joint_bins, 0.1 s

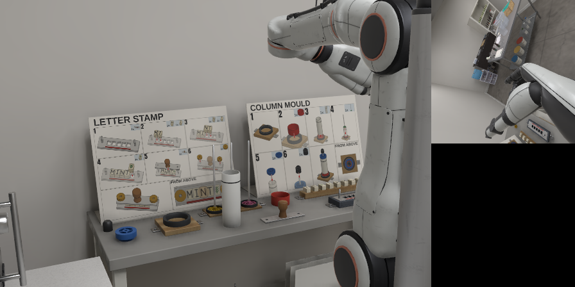R joints 31 -11 106 -101 101 168, 302 -467 437, 17 -98 -13, -91 -10 -41, 97, tips 21 -16 175, 22 143 178, 9 62 113, -15 57 99, -30 53 97. Torso joints 465. Camera -251 672 515, 69 -69 -23, -71 -70 -2

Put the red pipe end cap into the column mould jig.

128 128 128 128 128 128 182 128 128 128 128 126 129 128 128 126 128 128 128 128 128 127 128
